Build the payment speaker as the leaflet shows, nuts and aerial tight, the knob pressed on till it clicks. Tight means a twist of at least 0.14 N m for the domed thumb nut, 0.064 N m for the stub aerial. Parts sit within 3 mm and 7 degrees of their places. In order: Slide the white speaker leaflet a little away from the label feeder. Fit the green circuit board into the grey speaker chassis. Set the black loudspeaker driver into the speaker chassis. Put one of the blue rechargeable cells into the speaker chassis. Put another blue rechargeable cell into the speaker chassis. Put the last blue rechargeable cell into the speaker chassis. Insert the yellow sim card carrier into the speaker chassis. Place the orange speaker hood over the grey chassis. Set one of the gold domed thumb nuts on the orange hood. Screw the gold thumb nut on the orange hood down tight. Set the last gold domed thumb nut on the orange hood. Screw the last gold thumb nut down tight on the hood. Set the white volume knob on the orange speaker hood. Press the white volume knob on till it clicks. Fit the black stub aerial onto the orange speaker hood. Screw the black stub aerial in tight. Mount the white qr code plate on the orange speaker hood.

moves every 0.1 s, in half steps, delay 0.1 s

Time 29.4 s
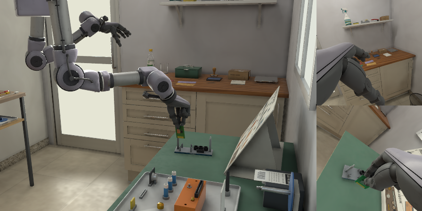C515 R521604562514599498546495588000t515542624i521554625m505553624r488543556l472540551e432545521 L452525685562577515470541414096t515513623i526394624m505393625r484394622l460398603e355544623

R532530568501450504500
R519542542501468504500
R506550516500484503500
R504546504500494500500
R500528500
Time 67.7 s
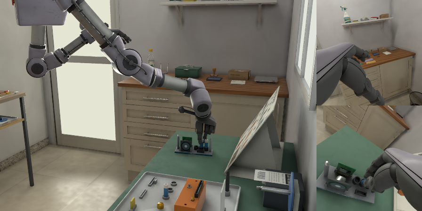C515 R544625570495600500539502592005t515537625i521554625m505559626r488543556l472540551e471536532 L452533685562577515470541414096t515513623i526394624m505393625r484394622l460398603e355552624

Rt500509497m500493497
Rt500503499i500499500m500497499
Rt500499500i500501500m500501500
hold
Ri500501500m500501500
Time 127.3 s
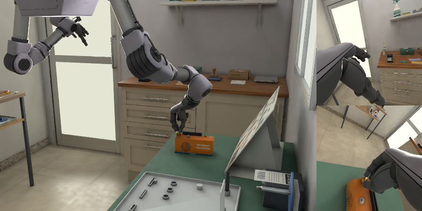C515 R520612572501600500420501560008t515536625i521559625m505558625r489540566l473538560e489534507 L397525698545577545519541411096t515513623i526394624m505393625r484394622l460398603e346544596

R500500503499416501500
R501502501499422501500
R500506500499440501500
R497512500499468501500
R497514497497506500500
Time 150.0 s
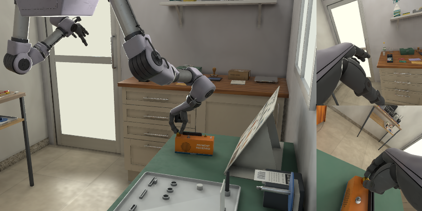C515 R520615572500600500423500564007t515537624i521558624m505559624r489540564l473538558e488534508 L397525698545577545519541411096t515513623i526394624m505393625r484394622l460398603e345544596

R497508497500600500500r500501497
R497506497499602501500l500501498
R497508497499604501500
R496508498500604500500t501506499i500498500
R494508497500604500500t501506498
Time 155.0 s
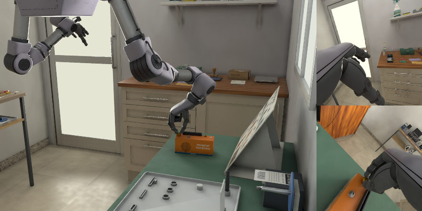C515 R520615572500600501400500505009t515535625i521559626m505558625r489540566l473538559e488539525 L397525698545577545519541411096t515513623i526394624m505393625r484394622l460398603e346544596

R499508499497548500500
R500508497500572500500
R500508497500582500500t500501500
R500506497499588501500t500502499m500501502
R500508497499594501500
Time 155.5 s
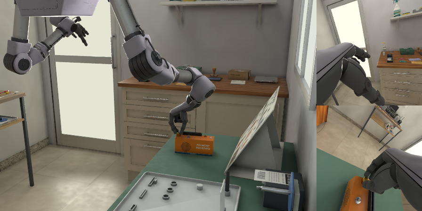C515 R519615572500600500423500563009t515534625i521559626m505558624r489540566l473538559e488534508 L397525698545577545519541411096t515513623i526394624m505393625r484394622l460398603e345544596

R499508496499598499500
R497508497499602499500m500501503
R497508497500604500500
R497508497500606500500
R496510496500602500500t500503500
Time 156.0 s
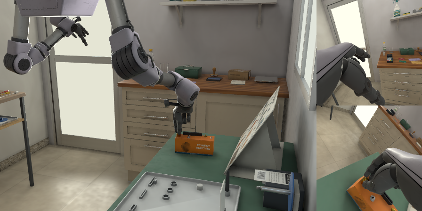C515 R520615573500600500506500600008t515535624i521559626m505557625r489540566l473538559e473532493 L397525698545577545519541411096t515513623i526394624m505393625r484394622l460398603e346544596

R494510497500602500500m500503503
R494510497499600501500
R496510498499598501500
R497510497499596501500m500503502
R496512496499598501500
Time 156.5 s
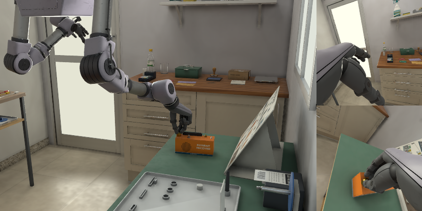C515 R520614573500600501582500557007t515537624i521559626m505558626r489540566l473538559e449538502 L397525698545577545519541411096t515513623i526394624m505393625r484394622l460398603e346544596

R496512496497604500500
R496512496497604500500t500500499
R496512493499600501500
R496512493499596501500t500499500m500503501
R496508496499590501500t500498501
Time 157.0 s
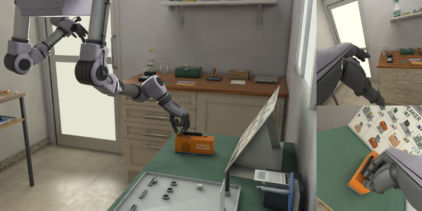C515 R520615573500600501595500469008t515537624i521558625m505561627r489540566l473538559e443544522 L397525698545577545519541411096t515513623i526394624m505393625r484394622l460398603e346544596

R497504500499584501500m500499499
R499504499499576501500
R499504499499548501500m500496499
R497502500499520501500m500496499
Rm500495498
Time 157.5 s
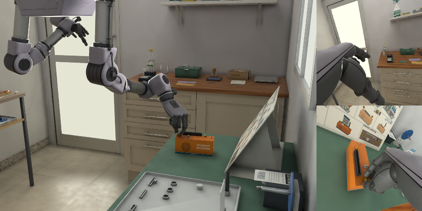C515 R520615573500600500567500426011t515534625i521559626m505561627r489540566l473538559e448546534 L397525698545577545519541411096t515513623i526394624m505393625r484394622l460398603e346544596

hold
Ri500500499
R499494499t500500499i500501499m500498498
R499486499500496500500t500499499i500502499
R500486500500472500500i500501500
R500494500500444500500t500499500m500501500
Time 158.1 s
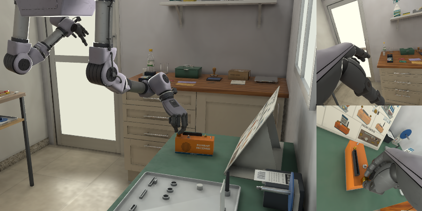C515 R520613573500600500569500428011t515534624i522560625m505558624r489540566l473538559e447546532 L397525698545577545519541411096t515513623i526394624m505393625r484394622l460398603e346544596

R499500499500426500500m500502501
R500500500501418499500m500500501
R500500500503412500500i500501500m500501500
R500500497503406500500t500505499i500498500m500498499r500500499l500500499
R500500497501400499500t500500501i500500501m500499500r500500501l500500501
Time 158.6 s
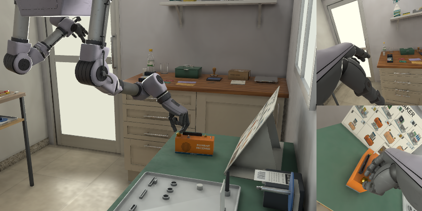C515 R519613573499600499600501494012t515533624i522561625m505559625r489540566l473538559e442542514 L397525698545577545519541411096t515513623i526394624m505393625r484394622l460398603e346544596

R499498499501400499500t500500501i500501500m500501500l500500501
R500498500501398501500t501507498i500497499m500497499r500500499l500500499
R503498497501400501500t500501500i500498500m500500501r500500499l500500499
R503498497503400500500m500500501
R501498499503398500500r500500501l500500501
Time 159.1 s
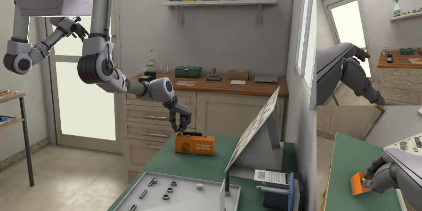C515 R519613572500600499564501577006t515537624i521559625m505558625r489540565l473538559e456535496 L397525698545577545519541411096t515513623i526394624m505393625r484394622l460398603e346544596

R501498499501396501500
R503498500501392501500
R503498500501390501500
R501498501500394503500
R501498501501396504500
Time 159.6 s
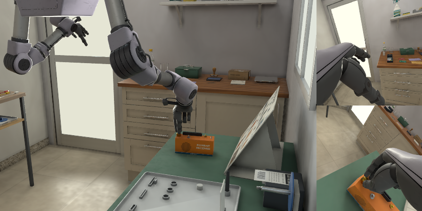C515 R520614571502600499472501596009t515535625i521559625m505559625r489540566l473538560e483530495 L397525698545577545519541411096t515513623i526394624m505393625r484394622l460398603e346544596

R503496500501400504500
R503496500500406503500
R501498501499410501500
R501500501499416501500
R501502501497422503500
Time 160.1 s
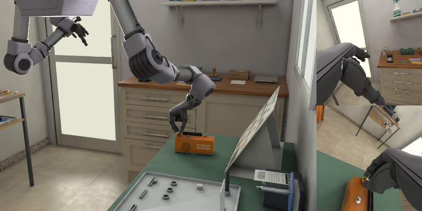C515 R520613572501600501408501539009t515535625i521559625m505559625r489540566l473538560e489537516 L397525698545577545519541411096t515513623i526394624m505393625r484394622l460398603e346544596

R501508501497440503500
R499514501497470500500
R497514497497510500500
R497508497499550499500
R499508496499578499500
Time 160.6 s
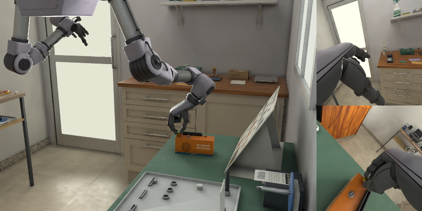C515 R520615572500600500401500514009t514534625i521559625m505558624r489540566l473538560e489538521 L397525698545577545519541411096t515513623i526394624m505393625r484394622l460398603e346544596

R500508497500598500500
R500508497500608500500t501502499m500501502
R501508499500610500500t501503499
R501508499500610500500
R503508497499606499500m500500503
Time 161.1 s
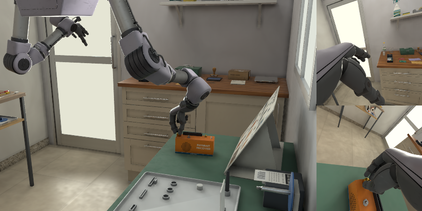C515 R519615572500600500452500588010t515535624i521559625m505560625r489540566l473538560e483531497 L397525698545577545519541411096t515513623i526394624m505393625r484394622l460398603e345544596

R499506499500602500500
R497504500501590499500
R500502500501568499500m500495499
R499502499501532499500t501502500m500494498
Rm500493497
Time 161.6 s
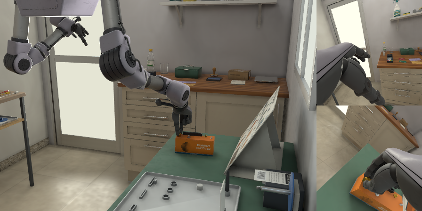C515 R519615572500600500526500596011t515535624i521559626m505563628r489540566l473538560e466533493 L397525698545577545519541411096t515513623i526394624m505393625r484394622l460398603e346544596

Ri500499500m500492496
Rm500492496
R499498499t501501499i500501499m500494496
R501490499499502501500t501500499m500495496
R504488499499486501500t500499499i500503499m500497496
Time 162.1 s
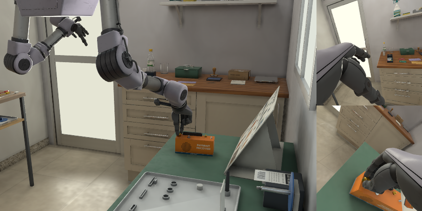C515 R519615572500600500528500596010t515534624i521559625m505560626r489540566l473538560e466533493 L397525698545577545519541411096t515513623i526394624m505393625r484394622l460398603e346544596

R504492499500456500500t500495500i501506501m500502498
R503496500500430500500t499492501i501508501m500509501
R501498501499416501500m500510503
R501498501500408503500t500496500
R503498500501402501500t500498500
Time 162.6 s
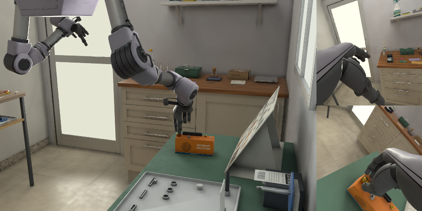C515 R520614572501600499474501596025t515527625i522568626m505566625r489540566l473538560e483530495 L397525698545577545519541411096t515513623i526394624m505393625r484394622l460398603e346544596

R501498501501402501500
R500498503500402503500
R500498503500410503500
R501500501499418501500
R500500500499442501500
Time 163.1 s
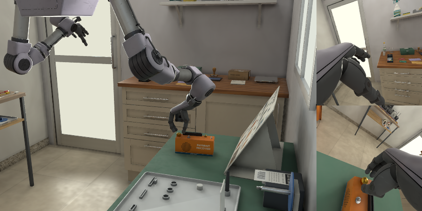C515 R520613572501600501409500541027t515526625i522568626m505567625r489540566l473538560e489537515 L397525698545577545519541411096t515513623i526394624m505393625r484394622l460398603e346544596

R499500501499472501500
hold
hold
hold
hold
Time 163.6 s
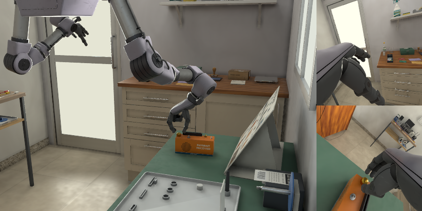C515 R520613572500600500403500523027t515526625i522568626m505567625r489540566l473538560e489538519 L397525698545577545519541411096t515513623i526394624m505393625r484394622l460398603e346544596

hold
hold
R500506500
R501514501t500502500i500498500m500498500
R501516501499500501500
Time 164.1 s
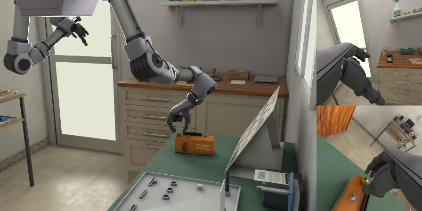C515 R520614572500600500403500523027t515526625i522568626m505567625r489540566l473538560e489538520 L397525698545577545519541411096t515513623i526394624m505393625r484394622l460398603e346544596

R500512500m500499500
R500508500
hold
hold
Rt500502500i500498500m500498500
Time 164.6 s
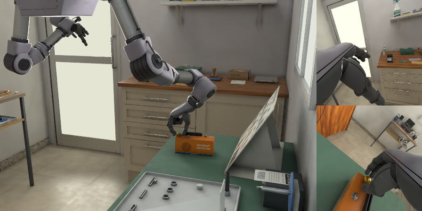C515 R520617572500600499403500523024t515528625i522566626m505566626r489540566l473538560e489539522 L397525698545577545519541411096t515513623i526394624m505393625r484394622l460398603e346544596

Rt500505500i499494500m500495500
Rt500505500m500495500
Rt500505500i499494500m500494500
Rt501508497i500495498m500496498l500500499
Rt503524491i499487495m500490495r500500497l500500498
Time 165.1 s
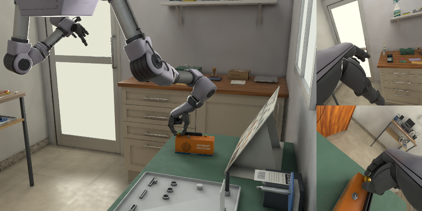C515 R520617572500600499403500523014t515532624i522561626m505560625r489540566l473538559e489539522 L397525698545577545519541411096t515513623i526394624m505393625r484394622l460398603e346544596

Rt503530487i499485494m500488493l500500497
R500500500t503527489r500500497
R500502500t504527488i499485494m500488494r500500497l500500498
R497504500t504527489r500500497l500500498
Rt504526490i499485495m500488495r500500497l500500498
R496506498t504528488i499484494m500487494r500500497l500500498
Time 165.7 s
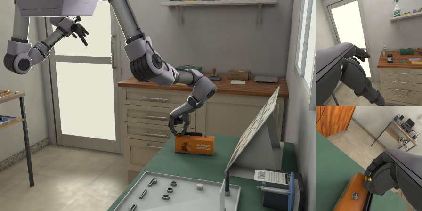C515 R520617572500600499403500523011t514534624i522560625m505559624r489540561l473538556e489539522 L397525698545577545519541411096t515513623i526394624m505393625r484394622l460398603e346544596

R496508498500502500500t505531486i499483494m500486494l500501498
R496508498500516500500t505532485i499483493m500486493r500501497l500501498
R496508498499530499500t505531486m500487494l500501498
R496506498500536500500t505530487i499484494l500501498
R497506500500538500500t507529487i499485494r500501499
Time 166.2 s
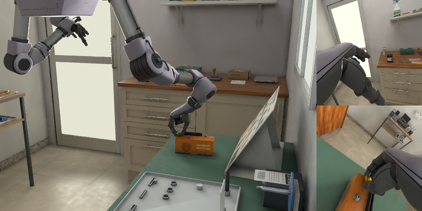C515 R520617572500600499407500537011t512534624i522560625m505560625r488541557l473539552e489537517 L397525698545577545519541411096t515513623i526394624m505393625r484394622l460398603e346544596

R497506500500538500500t508528488i499486495m500487494r500502499l500501499
R497506500500538500500t509527489m500488495l500501499
R496506498500538500500t509526489i499487495
R496506498500538500500t510525490m500489495
R496506498500538500500
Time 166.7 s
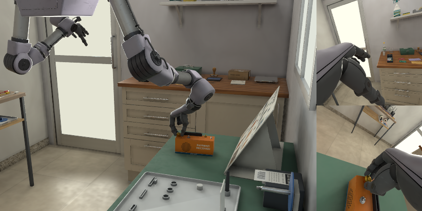C515 R520617572500600499425501566011t511534624i522560625m505560625r488543556l472540551e487535508 L397525698545577545519541411096t515513623i526394624m505393625r484394622l460398603e346544596

R494506497500538500500
R494506497501540501500
R494506497501540501500t512524491m500492497
R494506497500538500500
R494506497500538500500t513525490i499485494m500492496
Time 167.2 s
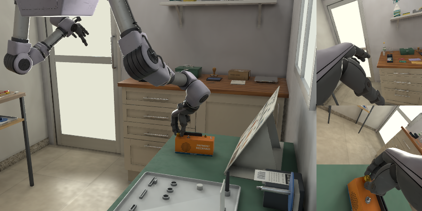C515 R520617572500600500452500588011t511534623i522561625m505558624r488543556l472540551e484532500 L397525698545577545519541411096t515513623i526394624m505393625r484394622l460398603e346544596

R494506497500538500500t513524491i499486495
R494506497500536500500
R496506498501524501500t508526489i499484494m500489495
Rt508528488i499483494m500487494
R497506500500504500500
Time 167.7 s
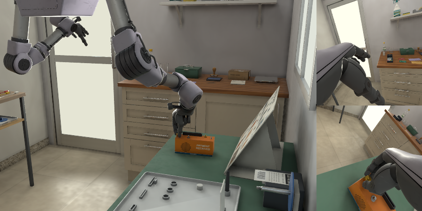C515 R520617572499600500477500597012t516534624i522560625m505560625r488543556l472540551e480532496 L397525698545577545519541411096t515513623i526394624m505393625r484394622l460398603e346544596

R497506500
hold
R499506499500498500500t507528488i499485494
R499506499499476501500
R499506499499456501500
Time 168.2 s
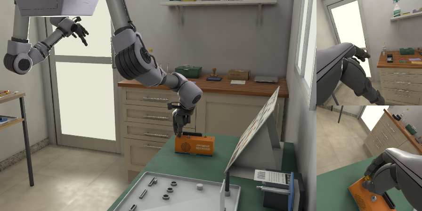C515 R520617572500600500474500596011t516534624i522560625m505560625r488543556l472540551e481532497 L397525698545577545519541411096t515513623i526394624m505393625r484394622l460398603e346544596

R500502500500468500500t506527489m500488495
R500498500500488500500t503520492i499489496m500492496
R500496500t500507498i500496499m500497499
Rt499499500i500499500m500501500
Ri500499500m500501500
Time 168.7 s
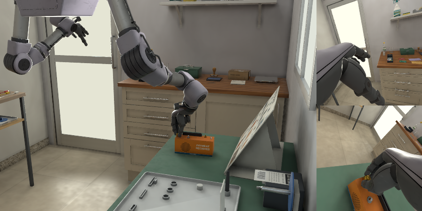C515 R520617572500600500456500590012t519533624i522562626m505559625r488543556l472540551e484532499 L397525698545577545519541411096t515513623i526394624m505393625r484394622l460398603e346544596

Rt499499500i500500499m500501500
Rm500501500
Rt499498500i500502500m500503500
Rt499494500i501506500m500508500r500499503l500499502
Rt498494500i501507500r500498506l500499504
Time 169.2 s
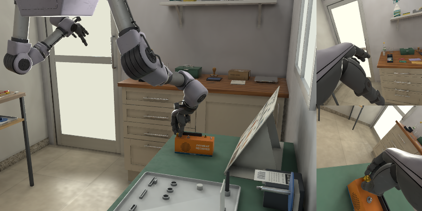C515 R520617572500600500456500590020t517529624i522565625m505564625r488543556l472540551e484532499 L397525698545577545519541411096t515513623i526394624m505393625r484394622l460398603e346544596

Rt498496500i500504500m500504500r500497507l500499504
R500500500i500501500r500498506l500499505
Rt499500500i500499500r500499504l500499504
R500496500t499499500m500501500r500500503l500499504
R499474496499504501500
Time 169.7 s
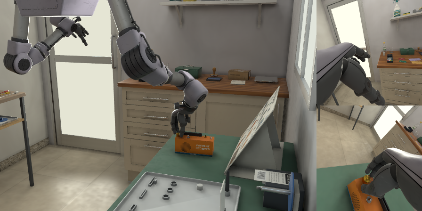C515 R520616572500600500456500590028t515525624i522569625m505568625r489540565l473538558e484532499 L397525698545577545519541411096t515513623i526394624m505393625r484394622l460398603e346544596

R498454486493514501500
R496458463481534503500
R492476446474554507500
R488486436470566508500
R489490434468568507500
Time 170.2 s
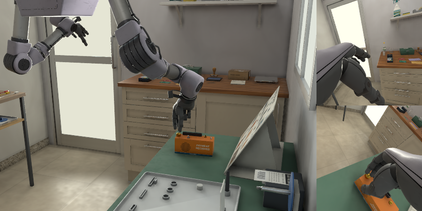C515 R518608560492598483491517598029t515525624i522568625m505569625r489540566l473538559e483523485 L397525698545577545519541411096t515513623i526394624m505393625r484394622l460398603e346544596

R491494436468566507500
R491498436468566507500
R491500433467568508500
R491502433467568508500
R492506432468568507500
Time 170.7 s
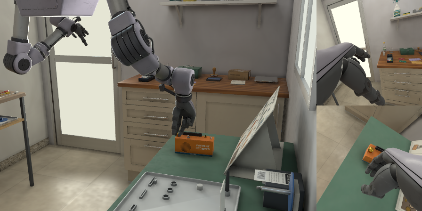C515 R515607542469589466546545577029t515525624i522568625m505569625r489540566l473538559e480517477 L397525698545577545519541411096t515513623i526394624m505393625r484394622l460398603e346544596

R492508432468566507500
R492510432467566508500
R492512432467566508500
R492512437470560506500
R492510446474550504500
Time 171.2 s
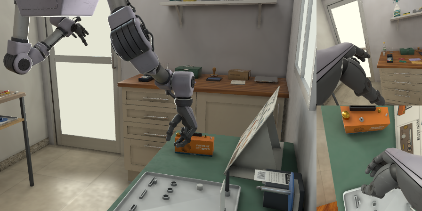C515 R512609524443576469574564522029t515525624i522568625m505569625r489540566l473538559e480514475 L397525698545577545519541411096t515513623i526394624m505393625r484394622l460398603e346544596

R496506469484530503500
R499500490
hold
R500500500
B500500499
B503502490
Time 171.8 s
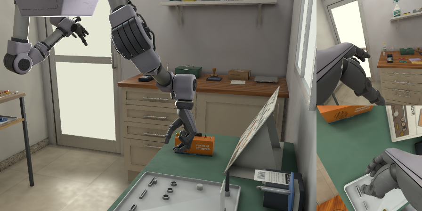C515 R511609519438573472575566508029t515525624i522568625m505569625r489540566l473538559e481513474 L397525698545577545519541411096t515513623i526394624m505393625r484394622l460398603e346544596

B509504475
B516506459
B521508446
B524510437
B525510434
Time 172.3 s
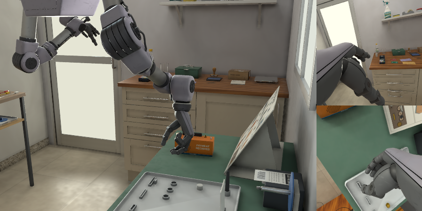C515 R506609513435573481575566497029t515525624i522568625m505569625r489540566l473538559e468513472 L418525705551577538507541409096t515513623i526394624m505393625r484394622l460398603e355544614

B524509436
B521508444
B516506457
B510504473
hold
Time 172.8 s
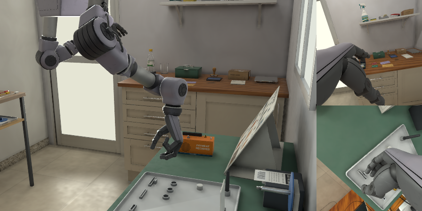C515 R498609505432573495573566482029t515525624i522568625m505569625r489540566l473538559e453513473 L450525711557577527488541410096t515513623i526394624m505393625r484394622l460398603e368544633

hold
hold
hold
hold
hold
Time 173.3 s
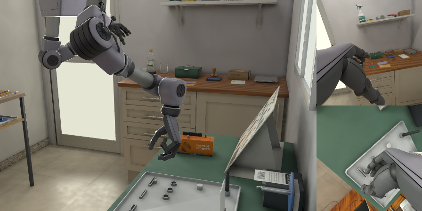C515 R497609505432573495573566482029t515525624i522568625m505569625r489540566l473538559e453513473 L451525711558577527487541410096t515513623i526394624m505393625r484394622l460398603e368544633

R496500477491520487500
R491500451480540472500
R486500440475546463500i500501500
R487502444472546460500
R487504450470546457500
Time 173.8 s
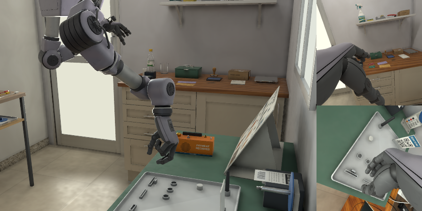C515 R496610493452587500575542448030t515525624i522569625m505569625r489540566l473538559e445508469 L451525711558577527487541410096t515513623i526394624m505393625r484394622l460398603e368544633

R486504451467544454500
R485506454464540454500
R487508458463538456500
R487512458463540453500
R485514457466540453500
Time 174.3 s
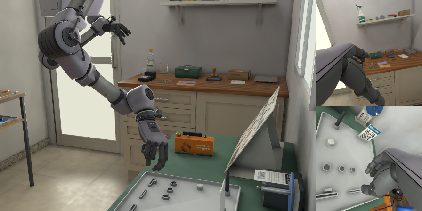C515 R494612480489598482555490417030t515525624i522569625m505569625r489540566l473538559e428517481 L451525711558577527487541410096t515513623i526394624m505393625r484394622l460398603e368544633

R486516451468542453500
R489520446474544453500
R490524439487550458500
R489524431502556466500
R492522434513552475500
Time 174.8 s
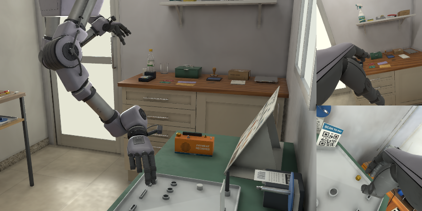C515 R492618463514592464503464407030t515525624i522569625m505569625r489540566l473538559e430525489 L451525711558577527487541410096t515513623i526394624m505393625r484394622l460398603e368544633

R496518447516540482500
R497510470512524492500
hold
hold
R499500501500500500500
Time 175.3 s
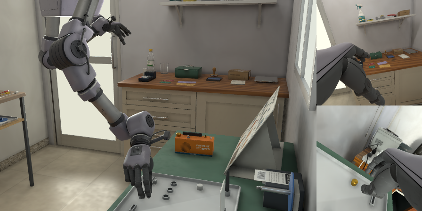C515 R491620456515594469482472406030t515525624i522569625m505569625r489540566l473538559e434524485 L451525711558577527487541410096t515513623i526394624m505393625r484394622l460398603e368544633

R500500500
hold
R503502497504500502500
R514512482519500512500
R526522469534500520500
R530526465540500521500
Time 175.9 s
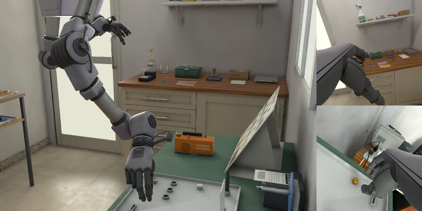C515 R494623453507598482484484403030t515525624i522569625m505569625r489540566l473538559e439521481 L451525711558577527487541410096t515513623i526394624m505393625r484394622l460398603e368544633

R523528471537500515500
R514528482522500507500
R507528493t500502500i500498500m500498500
R501530501t500505500i500495500m500495500
R499526501m500495500
